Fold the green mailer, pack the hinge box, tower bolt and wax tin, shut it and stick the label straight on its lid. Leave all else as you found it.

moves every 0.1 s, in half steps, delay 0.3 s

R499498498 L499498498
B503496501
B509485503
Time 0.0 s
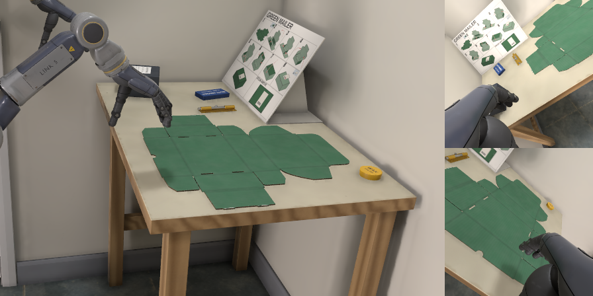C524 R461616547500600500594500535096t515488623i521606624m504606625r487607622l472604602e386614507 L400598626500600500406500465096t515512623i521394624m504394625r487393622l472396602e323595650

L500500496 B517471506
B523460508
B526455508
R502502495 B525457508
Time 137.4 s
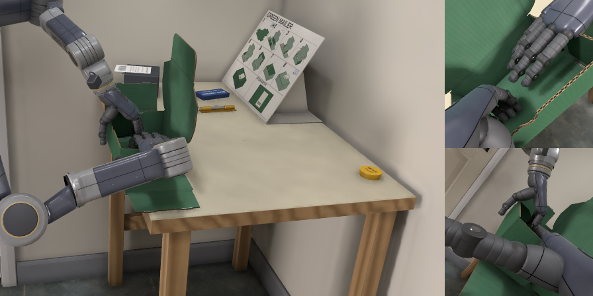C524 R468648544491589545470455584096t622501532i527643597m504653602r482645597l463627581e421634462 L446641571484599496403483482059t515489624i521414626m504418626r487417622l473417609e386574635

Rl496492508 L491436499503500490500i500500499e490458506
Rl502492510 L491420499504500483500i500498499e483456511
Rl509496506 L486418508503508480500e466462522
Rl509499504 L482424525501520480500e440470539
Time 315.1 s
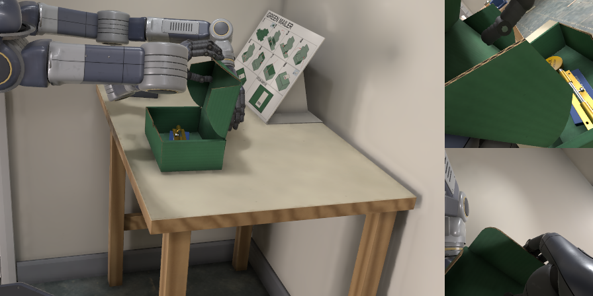C524 R501592588592531523530405508048t515515625i521578626m504578625r487579622l473578609e476573508 L508631603496600495470504595096t515510624i521396625m504395625r487395622l472397603e430585639

hold
Rl501500500
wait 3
R500502500i500509500m500509501r500509500l501500500 L496500501
Rr501509500l500507499
Ri500509500m501509501r500509500l499507499 L497500499
Ri501509500m501509501r499509500l498507499
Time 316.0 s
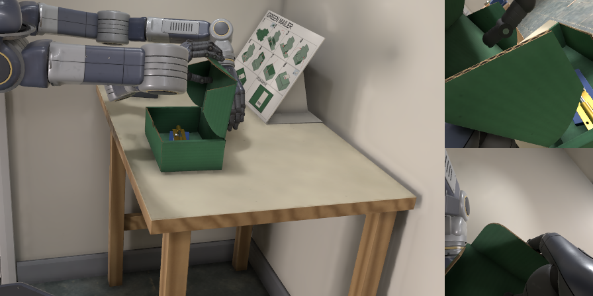C524 R501593588592531524530405508049t515515625i521579626m504580626r487581622l473580609e476574508 L508631603496600495470504595096t515510624i521396625m504395625r487395622l472397603e430585639

Ri502509499m501509500r498509499l497507498
Ri502509499m500509500r499509499l498507498
Ri501509499m500509500r499509499l498507498
Ri500509498m500509499r499509498l499507497
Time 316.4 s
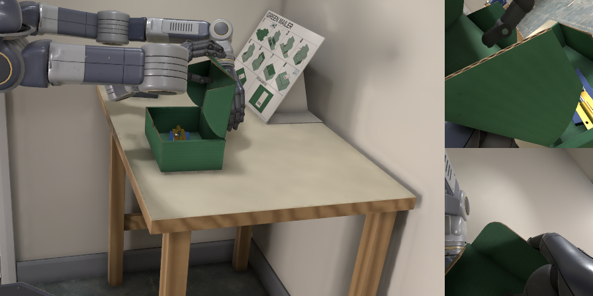C524 R501593588592531524530405508061t515515625i522590626m505591627r487592622l472590608e476574508 L508631603496600495470504595096t515510624i521396625m504395625r487395622l472397603e430585639

Ri500509498m500509499r499509498l500507497
Ri500509498m500509499r499509498l501507496
Ri501509497m500509498r500509497l500507496
Ri501508497m500509498r500509497l499506496
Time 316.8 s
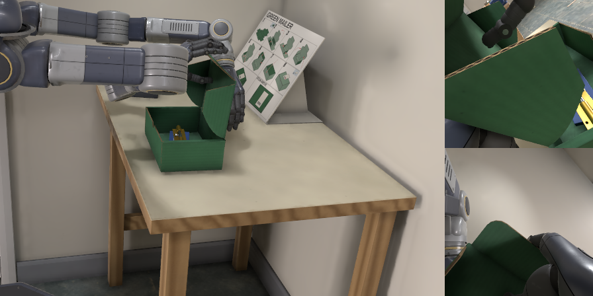C524 R501593588592531524530405508074t515515625i523604623m505604626r486604620l470601603e476574508 L508631603496600495470504595096t515510624i521396625m504395625r487395622l472397603e430585639

Ri502508496m500509497r499508497l497506496
Ri502508496m500509497r499508496l496506496
Ri502508496m500509497r499508496l496505496
Ri501508496m500509497r499508496l497504496
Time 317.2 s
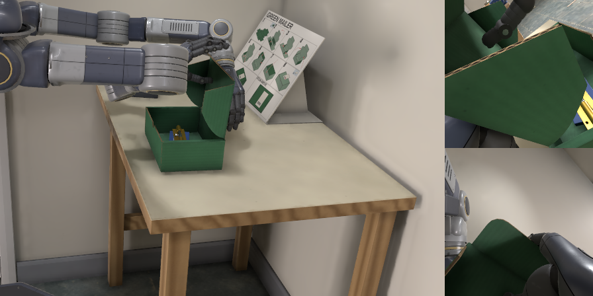C524 R501593588592531524530405508084t515515625i524614620m505613624r485614617l470608599e476574508 L508631603496600495470504595096t515510624i521396625m504395625r487395622l472397603e430585639

Ri500507496m500509496r499508496l498503497
R497500499499500503500m500509496r499508495l498505496 L495500498501500502500
R496500501498500512500i499503498m500508496r500508495l498505495 L491504493500500504500
R495500504494500522500i499503497m500508495r500508495 L485506489497498508500
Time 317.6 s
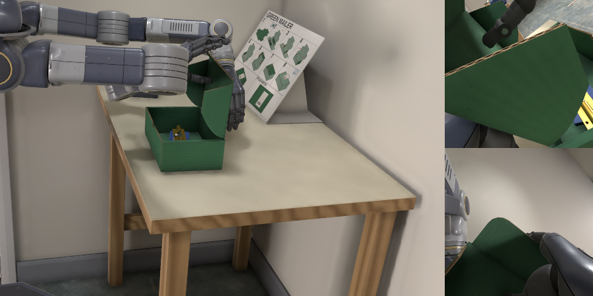C524 R501593588592532524531405507096t515515625i526627613m504626620r484625612l465615594e476574508 L508631603496600495470504595096t515510624i521396625m504395625r487395622l472397603e430585639

R491502506490498534500i499503498m500508495r500506496l499502498e499490487 L479508485496498510500e501508497
R487506510488496541500i500503498m500508495r499505496l500502498e499488487 L480508487497498510500
R482516509489496537500i502503498m500506496r499505496 L484504491498498505500
R481526506493498525500i504503498m500505496l502502497 L489502494
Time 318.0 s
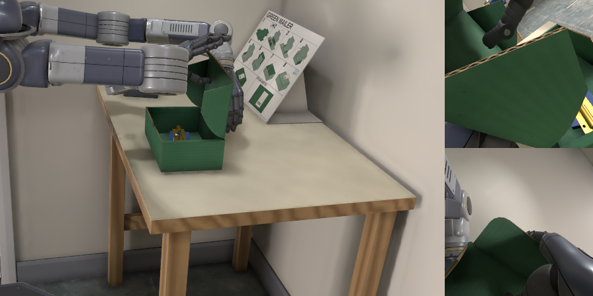C524 R500593588587544523543410510096t515515625i524630611m504635615r484634606l464619591e476573506 L506632601492599493469504595096t515510624i521396625m504395625r487395622l472397603e429586639

R480542499497500508500i505503498m500505497l502502497 L493502494500500500500
R482552499500500494500i505502498r500503498l502502497 L496500495t501501500
R489556500504500483500i503503497m500503498e499532520
R499556503506500478500i500503497m500503497r500503498l500502498e497532525
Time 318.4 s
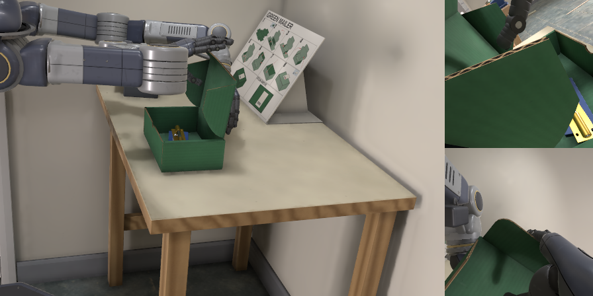C524 R496597589574563521561423516096t515515625i526635607m504643610r483640602l463622587e476574505 L503633600488599492468504595096t515510624i521396625m504395625r487395622l472397603e429587640

R509552505506500476500i496503497m500504497r500503497l498502498e496534523
R513546506506500476500i494503497m500503498l497501498e497532519
R512534504506498483500i494503497m500502499l496501498e496530510 Lt500499500
R510520503504498488500i495503497m500503498l497501498e496526501
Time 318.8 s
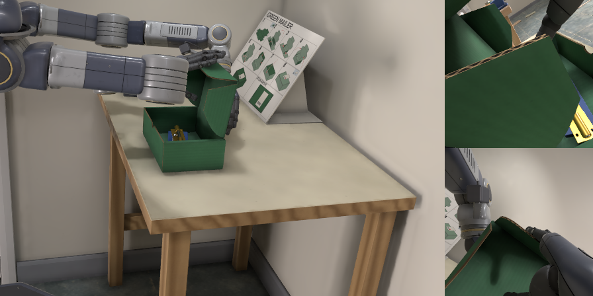C524 R495608589582552523551415513096t515515625i529638603m504648607r482643599l464623586e476581510 L503634599487599491468504595096t515511623i521396625m504395625r487395622l472397603e429587640

R506510500i498503497m500503497l500499500
Ri502502497 Lt500499501
Ri507502498m500503497l502499502
Ri507502497m500503497l501499501
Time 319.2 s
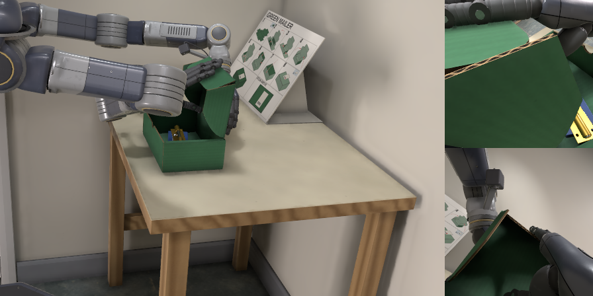C524 R497614590588541525540409511096t515515625i522642599m504652604r482645597l460625583e475586512 L503634599488599492468504595096t515511623i521396625m504395625r487395622l472397603e429587640

Ri507502497l501500501 Lt501500500
Rt501500500m500502497l501499501
R497490499500500504500t501500501i500500499m500500499
R493478499497498510500t500499500i497499502m500499502l499500500
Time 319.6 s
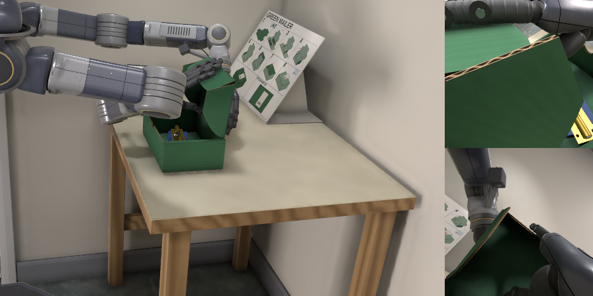C524 R498614590588541525540409511096t515515625i530645595m505654601r482645597l462623585e475586511 L503634599488599492468504595096t515510624i521396625m504395625r487395622l472397603e429587640

R492458497494496517500i496500501 Lt500501500
R490438497493494525500t499499499i498499502m500498503e506456465
R485428495491496532500i499500500m500498503r500498502e506446465
R480424493490498539500t499502500i499495507m500490510r501493507l502497504e501448471 Le499502498
